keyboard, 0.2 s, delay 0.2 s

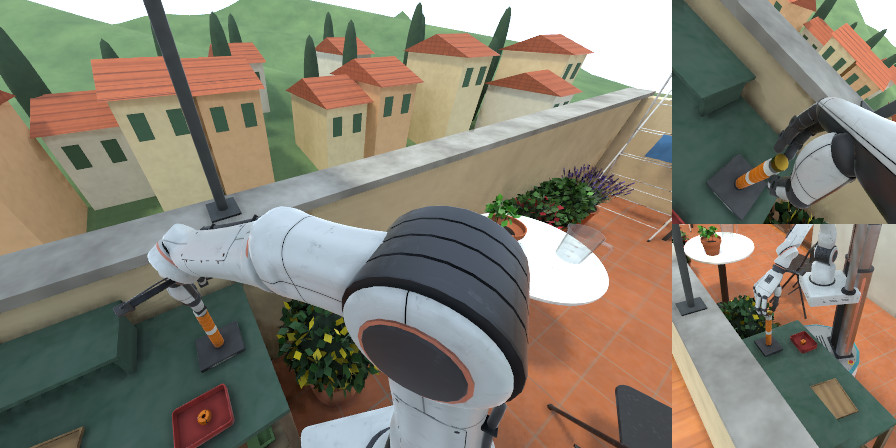R -362 564 378, 2 100 0, -72 2 69, 36, tips 21 38 177, 34 95 178, 9 95 178, -14 57 93, -30 55 85. Base. Camera 1565, 0 62 78, 100 0 0

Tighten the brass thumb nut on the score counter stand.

> d1 q8 x1
